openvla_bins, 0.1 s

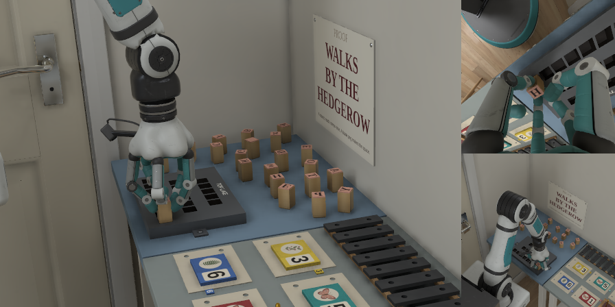R -106 82 1286, 7 94 33, 97 -14 21, 16, tips 0 -23 146, 26 -9 108, 7 10 146, -7 10 147, -26 -8 108. Camera 559, -6 -94 -34

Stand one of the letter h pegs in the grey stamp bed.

128 130 129 128 128 128 2 128 128 128 128 128 128 128 128 128 128 128 128 128 128 128
